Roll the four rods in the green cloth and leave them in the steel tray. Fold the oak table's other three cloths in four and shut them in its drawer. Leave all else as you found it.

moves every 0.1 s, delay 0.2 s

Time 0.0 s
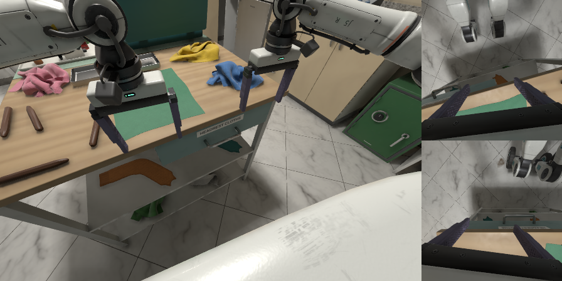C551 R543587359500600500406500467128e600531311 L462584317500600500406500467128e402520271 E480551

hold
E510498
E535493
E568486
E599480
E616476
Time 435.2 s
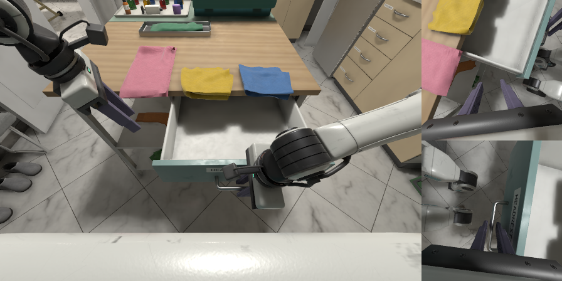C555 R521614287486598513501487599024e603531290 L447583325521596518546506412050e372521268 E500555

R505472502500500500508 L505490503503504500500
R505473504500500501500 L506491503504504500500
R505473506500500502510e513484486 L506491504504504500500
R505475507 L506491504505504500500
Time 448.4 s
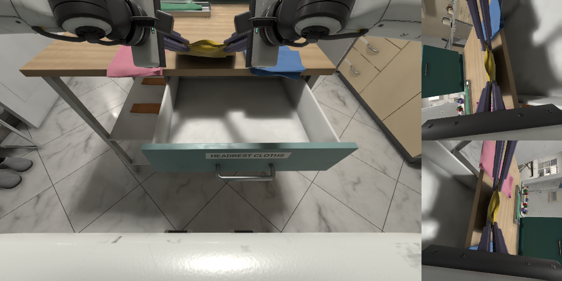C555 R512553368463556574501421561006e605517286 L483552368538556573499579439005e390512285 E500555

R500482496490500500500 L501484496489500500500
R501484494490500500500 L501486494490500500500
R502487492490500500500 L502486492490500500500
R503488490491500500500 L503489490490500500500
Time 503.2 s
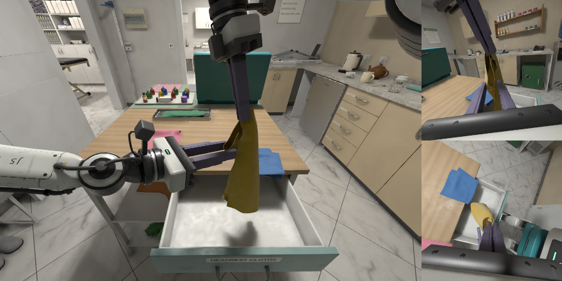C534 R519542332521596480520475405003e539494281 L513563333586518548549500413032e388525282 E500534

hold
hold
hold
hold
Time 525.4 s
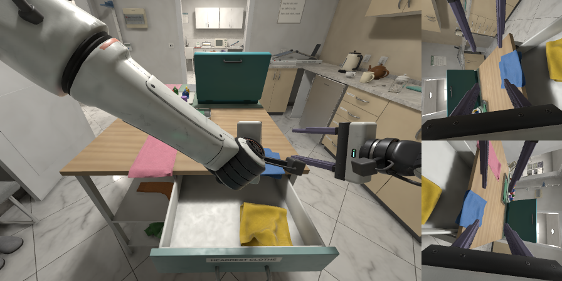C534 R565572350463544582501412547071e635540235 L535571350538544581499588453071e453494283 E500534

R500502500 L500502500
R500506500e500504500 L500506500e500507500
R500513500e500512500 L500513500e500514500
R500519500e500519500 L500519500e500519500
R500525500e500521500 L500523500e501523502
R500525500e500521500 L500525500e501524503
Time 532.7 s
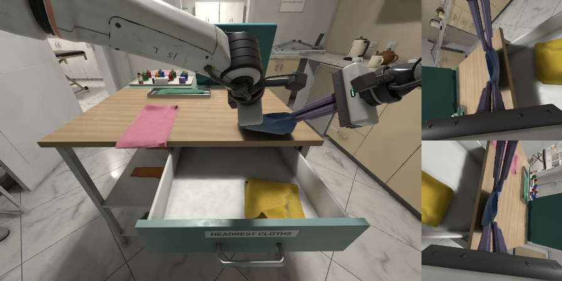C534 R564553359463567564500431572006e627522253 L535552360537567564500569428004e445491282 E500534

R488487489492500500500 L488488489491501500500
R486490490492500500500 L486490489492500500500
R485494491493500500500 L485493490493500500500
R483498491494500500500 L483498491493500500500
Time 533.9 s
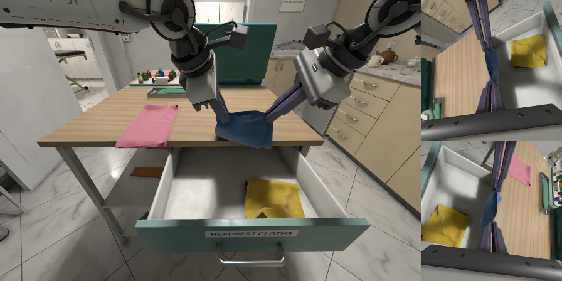C534 R536551349463583542501455589004e612508267 L507551349538582542499546411004e417494282 E500534

R468510495496500500500e481491513 L468511495496500501500
R471510495497500500500e481491512 L471509495497500500500
R474509496497500500500e484494510 L474509495497500500500
R478508496 L478508496497500500500
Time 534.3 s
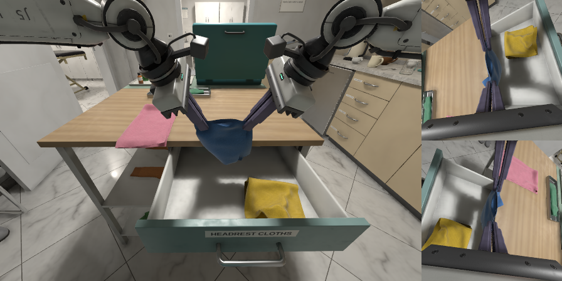C534 R521556347463585538501460591004e604505273 L493556347538585538500541409004e405498279 E500534

R483506497498499501500 L483507497
R490503498 L491503498498500501500
L497500500499500501500
hold
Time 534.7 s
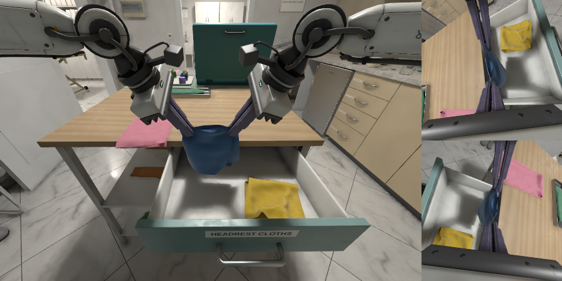C534 R514559345462586535500462593004e600504277 L485559345538586535499538407004e399500278 E500534

hold
hold
hold
hold
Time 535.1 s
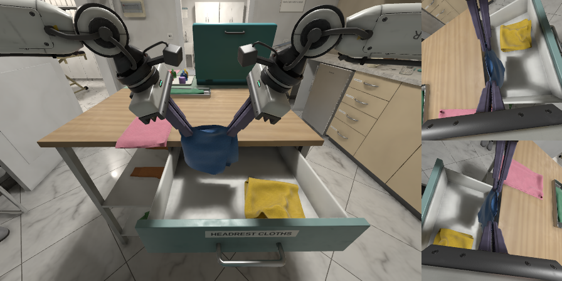C534 R514559345462586535500462593004e600504277 L485559346537586535499538407004e399500278 E500534

hold
hold
hold
hold
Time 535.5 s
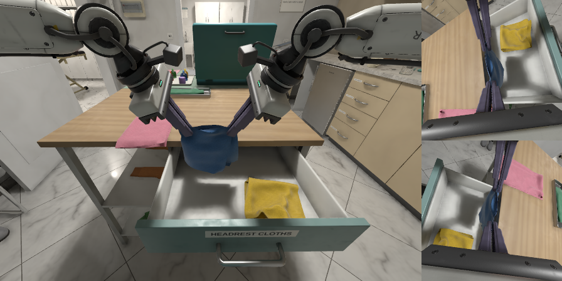C534 R514559345462586535500462593004e600504277 L485559346537586535499538407004e399500278 E500534

hold
hold
hold
hold
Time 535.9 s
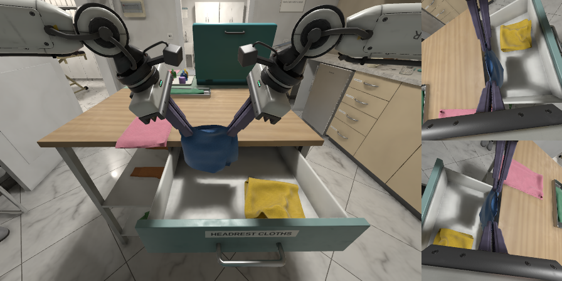C534 R514559345462586535501462593004e600504277 L485559346537586535499538407004e399500278 E500534

hold
hold
hold
hold
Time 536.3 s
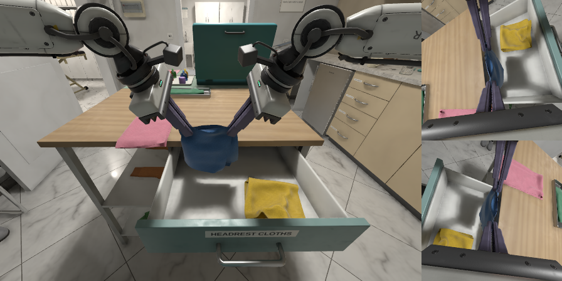C534 R514559345462586535501462593004e600504277 L485559346537586535499538407004e399500278 E500534

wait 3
R500497500 L500497500e501494498
R500491500e499489500 L500491500e501488498
R500484500500501499500e499482500 L500484500e500483500
R500479500e499479500 L500479500e500480500
R500475500e499478499 L500475500e500479499
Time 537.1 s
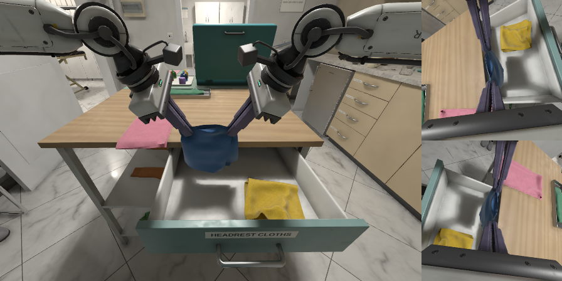C534 R514559345462586535501462593004e599503277 L485558346537586535499538407004e400498277 E500534

R500475500e500479499 L501475500e500479499
R500478500e500480500 L500478500e500479500
R500481500e501480500 L500481500e500480500
R500481500e501480500 L500481500e499480500
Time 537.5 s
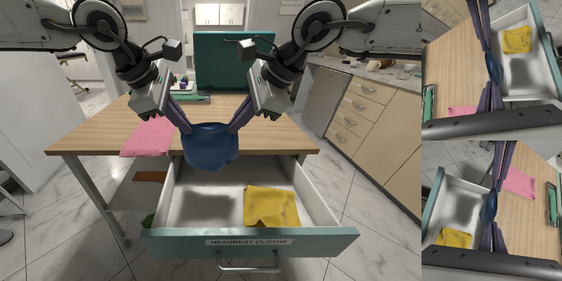C534 R514557345463586536501462592004e599502277 L485557346537586535499538407004e400498277 E500534

R500479500e501479500 L500479500e500479500
R500478500e500479500 L500478500e500479500
R500479500e500479499 L500479500e500479500
R500480500e500480500 L500481500e500480500
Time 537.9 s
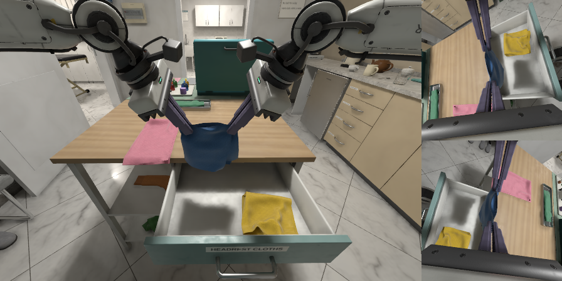C534 R514557345463586536501462593004e599502277 L485557346537586535499538407004e400498277 E500534

R500481500e501480500 L500481500e500480500
R500482500e501480500 L500481500e499480500
R500485500e501481500 L500485500e499481500
R500492500e501488500 L500492500e499487500
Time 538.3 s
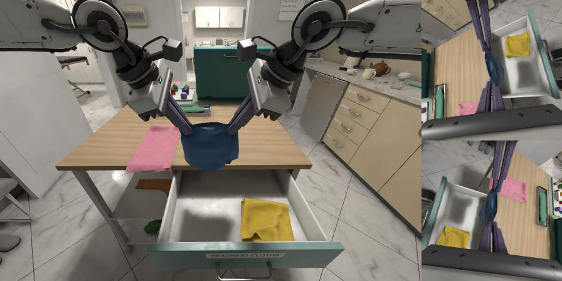C534 R514557345463586536501462592004e599502277 L485557346537586535499538407004e400498277 E500534

Re501496500 Le499496500
R500500500 L500500500
hold
hold
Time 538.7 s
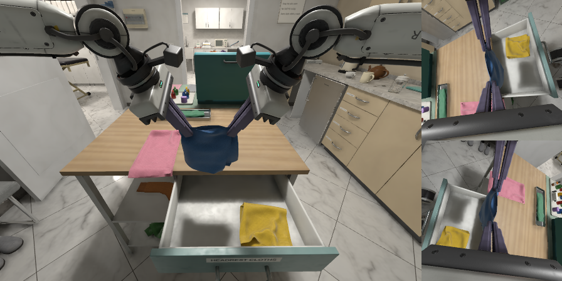C534 R514559345463586536501462593004e599504277 L485559346537586535499538407004e400500277 E500534

hold
hold
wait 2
R500498498500499503500 L500496498500499502500
R500496496500497505500 L500492495501498504500
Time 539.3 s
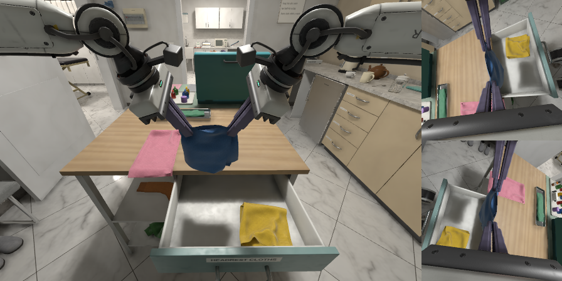C534 R514559345463586536501462593004e599504277 L485559346537586535499538407004e400500277 E500534

R500495495500497507500 L501488493501498506500
R499494496501497508500 L500486492501497507500
R499493495501496508500 L500485491501496509500
R499492494501496509500 L500484490501496510500
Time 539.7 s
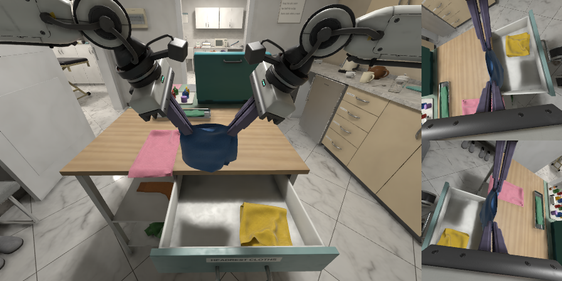C534 R514557344455582535501461592004e605508275 L485555343531588537499539408004e404494275 E500534

R499491495501496510500 L500482490501496510500
R498492494501495510500 L500482490501496509500
R497491494502495510500 L501483490501496509500
R497492495501496509500 L501483490501496510500
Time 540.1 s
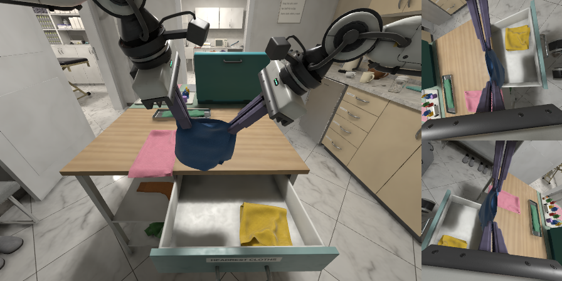C534 R513553342442574533501459591004e611513272 L485547339515590540499541409004e412487272 E500534

R497492495501496508500 L500484491502496509500
R497492496501496508500 L500486492502496508500
R497494496501497507500 L500488494501497506500
R498495497501498505500 L500491495500497505500e513492493
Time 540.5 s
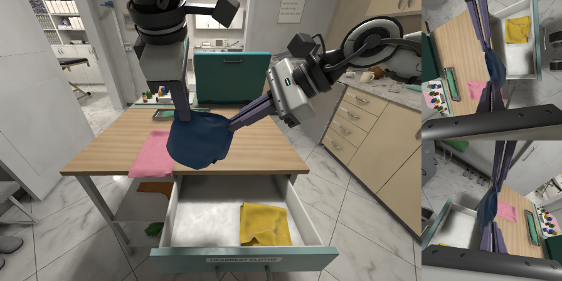C534 R512550339430565531500457590004e616519270 L485540335500590543499543410004e420481269 E500534

R499498499500499503500
L500499499
hold
hold
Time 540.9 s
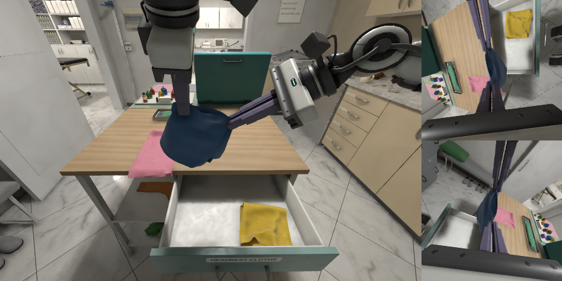C534 R511548338425560530501456590004e617521270 L485537333493590544500544410004e424479267 E500534

hold
hold
hold
hold
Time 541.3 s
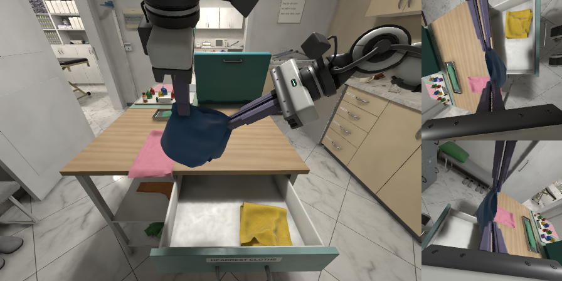C534 R511548338425560530501456590004e617521270 L485537333493590544500544410004e424479267 E500534

hold
hold
hold
R500500500500500500536
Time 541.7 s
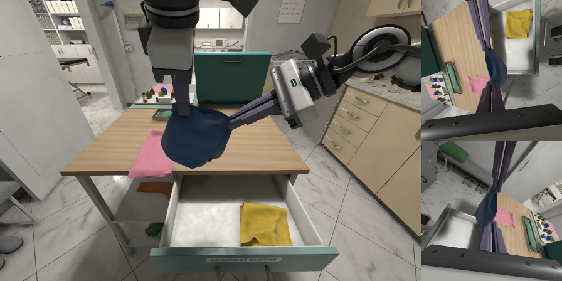C534 R511548338425560530501456590004e617521270 L485537333494590544500544410004e424479267 E500534

hold
hold
hold
hold
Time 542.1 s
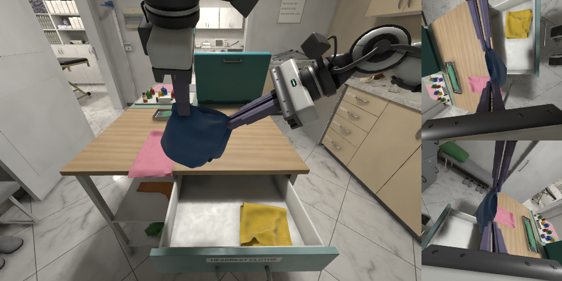C534 R511548338425560530501456590004e617521270 L485537333494590544500544410004e424479267 E500534

hold
hold
hold
hold
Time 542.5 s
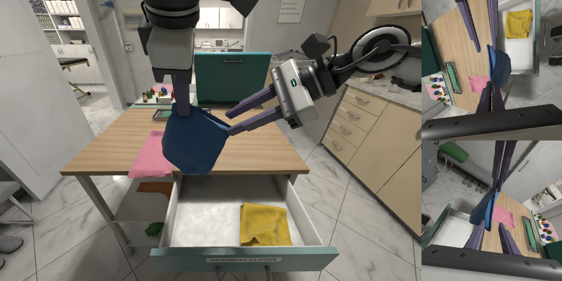C534 R511548338425560530501456590040e617521270 L485537333494590544500544410004e424479267 E500534

hold
hold
hold
hold
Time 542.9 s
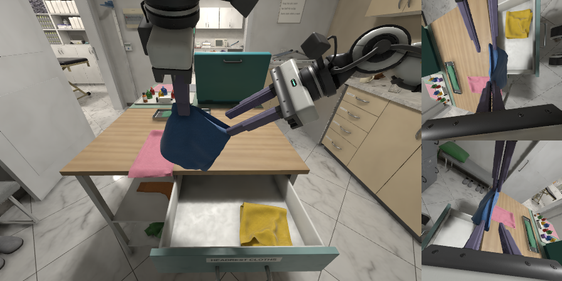C534 R511548338425560530501456590040e617521270 L485537333494590544500544410004e424479267 E500534

hold
R501500500
R507503500498498504500
R514507500496495509500
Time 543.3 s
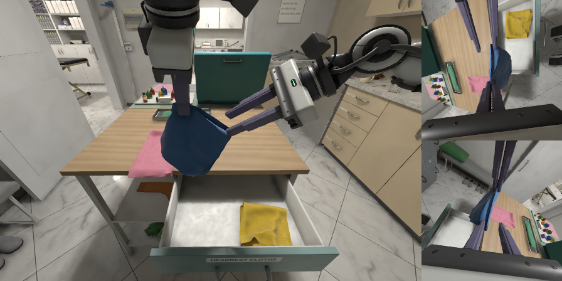C534 R511548338425560530501456590040e617521270 L485537333494590544500544410004e424479267 E500534

R519509502495494513500
R520510502495494515500
R517511501494494516500
R513512501494494516497
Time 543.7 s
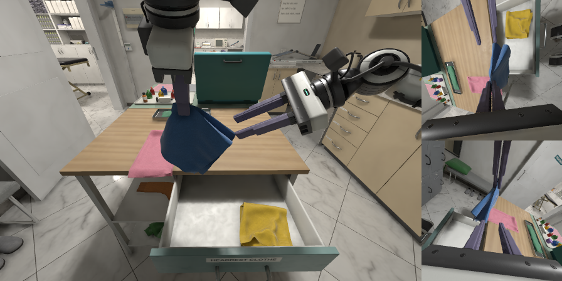C534 R519552339414547519501463593040e622533267 L485537333494590544500544410004e424479267 E500534

R508514501494494515500e501522500
R503515501493495515500
R499516501493496516500
R498518500494496516500
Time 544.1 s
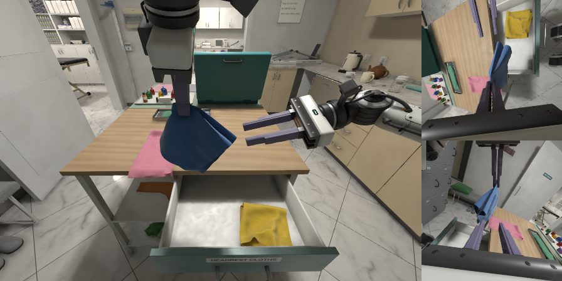C534 R523558339404526508500472596040e623544267 L485537333494590544500544410004e424479267 E500534

R497519500494496516497
R496520500493497516495
R496520501493497516500
R496521501493497517500
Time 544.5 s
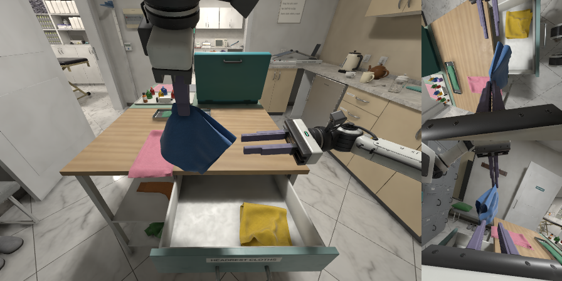C534 R521566339400502501501482598032e619557270 L485537333494590544500544410004e424479267 E500534

R495522500493498517500
R495521500494499516496
R496520500494499515500
R496519500494499514500e481523503
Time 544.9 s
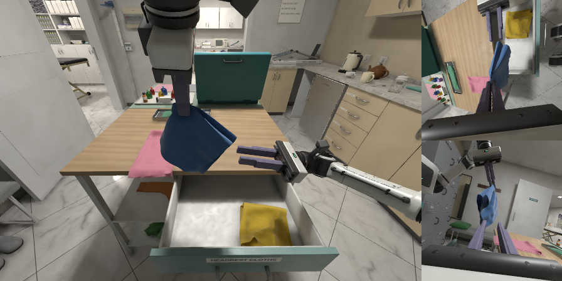C534 R520576339403476499501491600028e611571273 L485537333494590544500544410004e424479267 E500534

R496516500495500511500
R496512500496500509500
R498507500
R500502500499500502497
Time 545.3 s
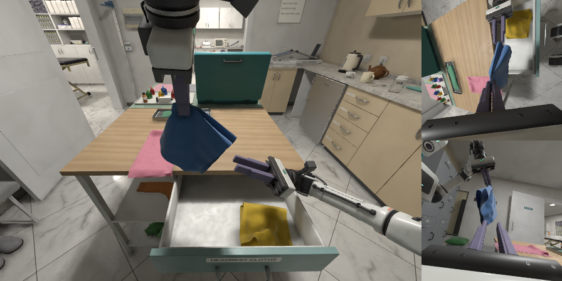C534 R518583339409459500501499600028e603581274 L485537333494590544500544410004e424479267 E500534

hold
hold
hold
hold
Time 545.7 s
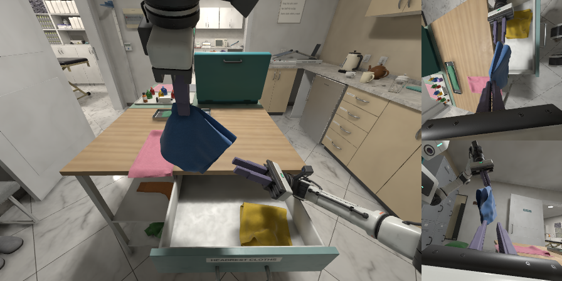C534 R518583339410457501501500600025e602582274 L485537333494590544500544410004e424479267 E500534

hold
R503494498500500495507
R507488495500499490514
R511484493501499487500
R513482492501499485521
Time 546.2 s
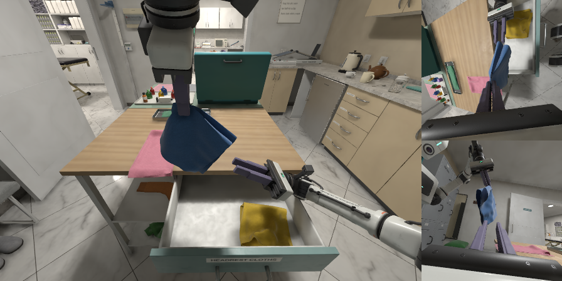C534 R519581339408462501501500600025e607577273 L485537333494590544500544410004e424479267 E500534

R514480491500500483500
R513478490500500482507
R512478490500501482500
R511479490500501482507
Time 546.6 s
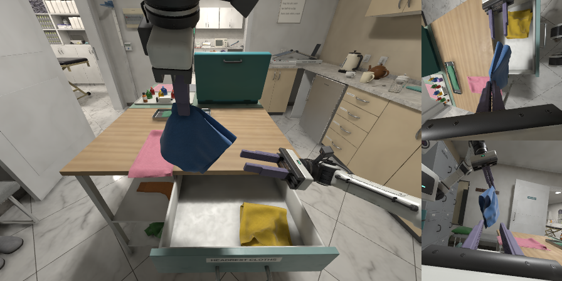C534 R524573335401485500500500600053e620563267 L485537333494590544500544410004e424479267 E500534

R509479491500501483500
R505480492500502484500
R501482493500503484500
R498482494500503484504
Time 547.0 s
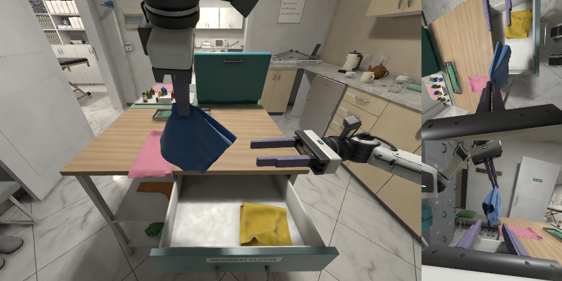C534 R529564331401512503503500600060e627549260 L485537333494590544500544410004e424479267 E500534

R494482493499504484500
R491481493499506484500e500473498
R489482494499508485500
R488482494499508486504
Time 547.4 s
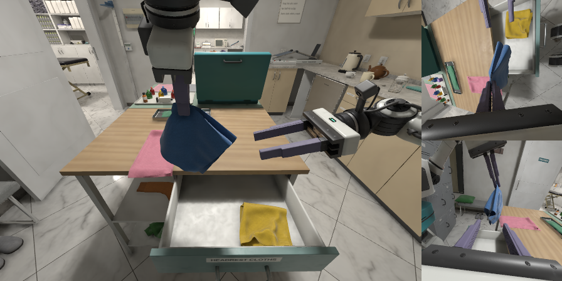C534 R527556328407536508509499600064e628538258 L485537333493590544500544410004e424479267 E500534

R488484495500508488500
R487487496500508491500
R487491497500506494500
R488495498500503496500
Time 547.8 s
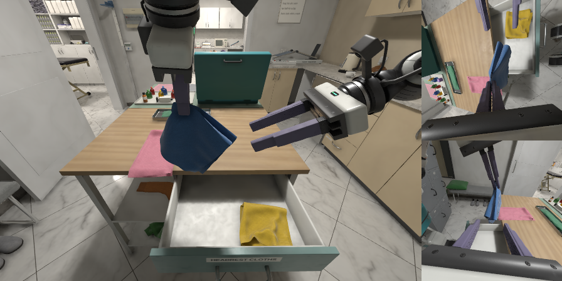C534 R522548325418554519521497598068e626528259 L485537333493590544500544410004e424479267 E500534

R488500500500501498500
R487504501
R486507502
R486510503
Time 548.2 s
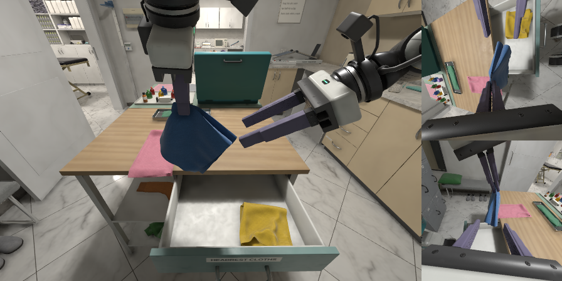C534 R516547325422558523525496597068e623525262 L485537333493590544500544410004e424479267 E500534

R487511504
R488512505
R490510504
R492507503
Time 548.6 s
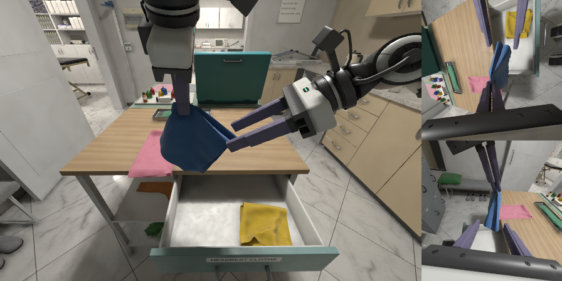C534 R510551327422558523525496597068e621525266 L485537333494590544500544410004e424479267 E500534

R495504501
hold
hold
hold
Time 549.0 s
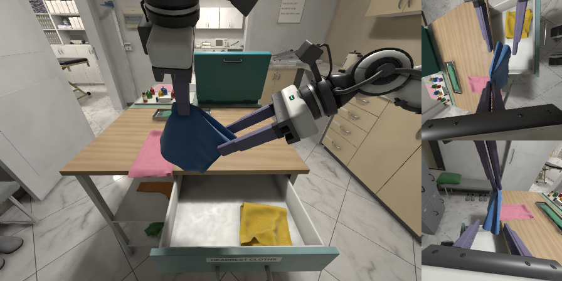C534 R507554328422558523525496597068e620525268 L485537333494590544500544410004e424479267 E500534

R501500500500500500460
R500500500500500500460
R500500500500500500460
R500500500500500500460
R500500500500500500490
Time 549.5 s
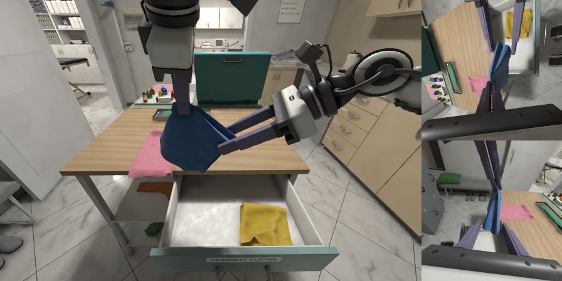C534 R507554328422558523525496597039e620525268 L485537333494590544500544410004e424479267 E500534

R500500500500500500490
R500500500500500500490
R500500500500500500490
R500500500500500500490
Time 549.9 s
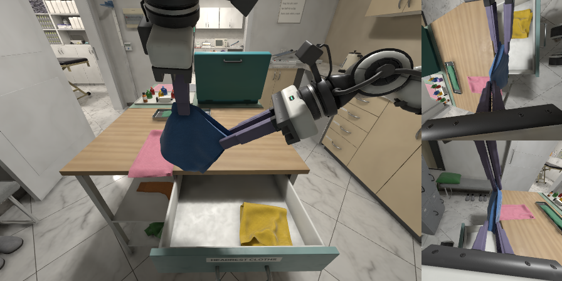C534 R507554328422558523525496597026e620525268 L485537333494590544500544410004e424479267 E500534

R500500500500500500491
R500500500500500500495
R500500500500500500495
R500500500500500500495
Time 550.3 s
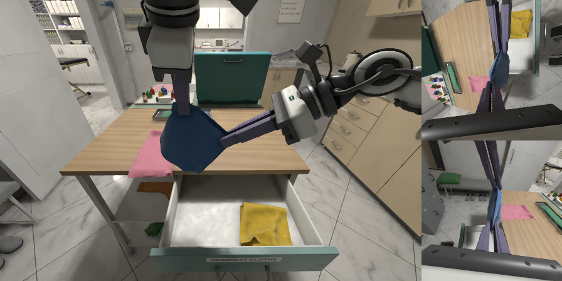C534 R507554328422558523525496597010e620525268 L485537333494590544500544410004e424479267 E500534

hold
hold
hold
hold
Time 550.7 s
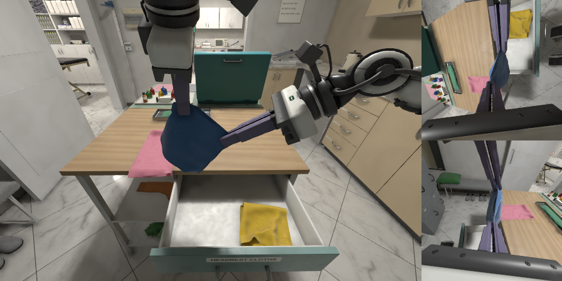C534 R507554328422558523525496597005e620525268 L485537333494590544500544410004e424479267 E500534

R500500500500500500490
hold
hold
hold
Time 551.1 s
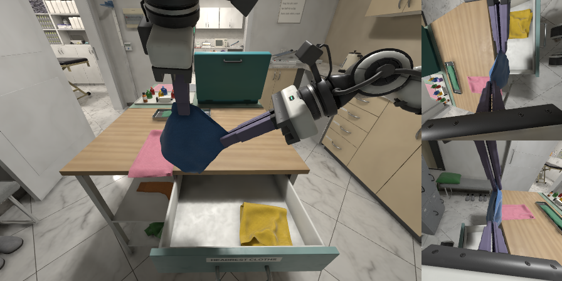C534 R507554328422558523525496597004e620525268 L485537333494590544500544410004e424479267 E500534

hold
hold
hold
hold
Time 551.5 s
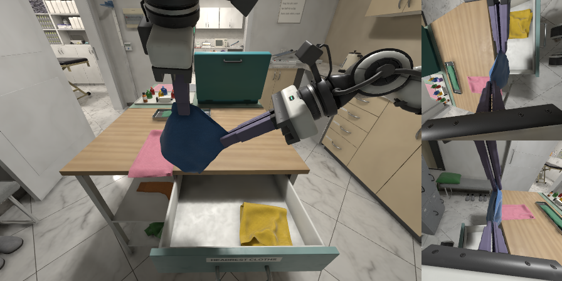C534 R507554328422558523525496597004e620525268 L485537333494590544500544410004e424479267 E500534

R501502502501500497500 L500505501500501498500
R503505504503500494500e496489501 L499511502499502496500
R503507505504499491500e494488503 L498515502498503494500
R504508506505498490500e493490505 L499517503498504493500
R505509507506498489500 L499519503498504492500
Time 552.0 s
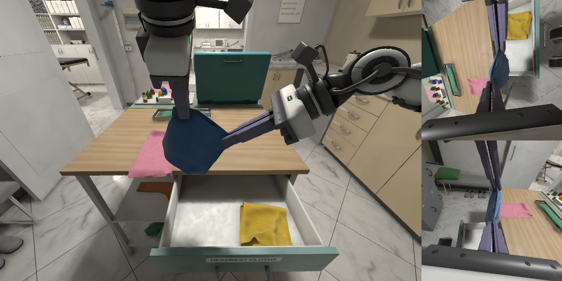C534 R508556329426563524524490597004e618522269 L485541334500590543500543410004e420481268 E500534

R504509507506498489500 L499520503498503492500
R504510507505498489500 L499521504498503492500
R504511508504498489500 L499522504498503493500
R503512508504498490500 L498522504498503493500
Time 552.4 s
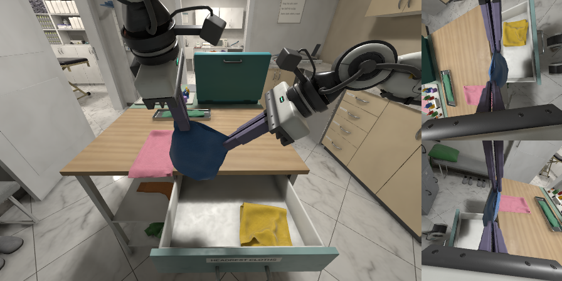C534 R510560332437573527518479596004e614518272 L485550335513591540500540408004e411486271 E500534

R501512508503498491500 L498522504498503494500
R500514508502498493500 L498524505498502495500
R500517508502499494500 L498526506498502496500e492512506
R500521509502499495500 L499528507498502496500
